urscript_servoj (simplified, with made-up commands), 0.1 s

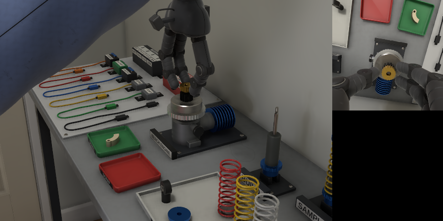R joints 124 -4 -95 97 -77 32 78, 573 279 143, 1 1 -100, -43 90 0, 30, tips 0 -27 177, 15 25 178, -15 26 178. Torso joints 454. Camera 421 -615 529, 11 89 -45, 99 -12 -1
servoj([2.1669, -0.0728, -1.6657, 1.7006, -1.3404, 0.5579, 1.3662])
rq_move(204)
set_thumb([0.000, -0.027, 0.177])
set_index([0.015, 0.025, 0.178])
set_middle([-0.015, 0.026, 0.178])
set_torso([0.454])

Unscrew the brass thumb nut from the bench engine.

servoj([2.1361, -0.0728, -1.6318, 1.6955, -1.3881, 0.5333, 1.7740])
rq_move(203)
set_thumb([0.000, -0.028, 0.177])
